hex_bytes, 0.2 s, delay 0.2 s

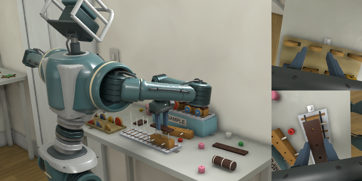R 80 661 1623, 0 100 1, -74 0 -67, 35. L -229 689 1982, 20 97 17, 67 -1 -74, 50. Base. Camera 762, -2 29 96, 100 6 0

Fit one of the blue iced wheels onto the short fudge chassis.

8048098C9800800800B4E7CA8038C580080080091F800800800
